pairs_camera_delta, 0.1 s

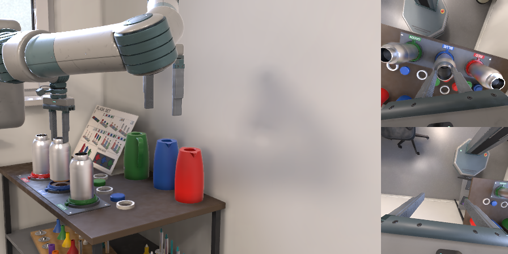R -74 -52 1224, -2 98 18, -58 -16 80, 128. L -527 46 1878, -2 98 19, -88 -11 47, 50. Base. Camera 626, 2 -98 -19

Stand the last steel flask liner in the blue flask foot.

R: position x=+0 y=+0 z=+0 rotation rx=+0.0 ry=+0.0 rz=+0.0 | L: position x=+0 y=+14 z=+3 rotation rx=+0.0 ry=+0.0 rz=+0.0 grip=-10 | base forward=+0 left=+0 turn_left=+0.0
